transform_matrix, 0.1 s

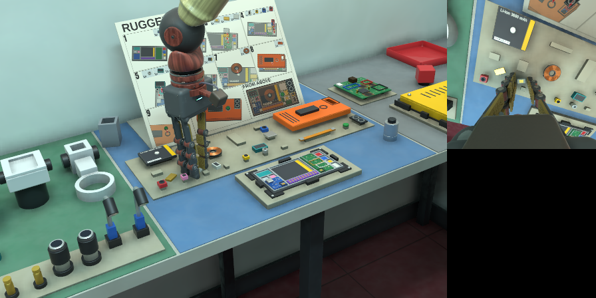R 487 537 21, -1 0 -100, 48 -88 0, 25. Camera -375 778 545, 83 -29 -48, -36 -93 -6
matrix: 0.879 0.477 -0.007 0.487 0.477 -0.879 -0.004 0.537 -0.008 0.000 -1.000 0.021; gripper: 0.025

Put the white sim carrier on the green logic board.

matrix: 0.879 0.477 -0.006 0.487 0.477 -0.879 -0.003 0.537 -0.007 -0.001 -1.000 0.021; gripper: 0.019
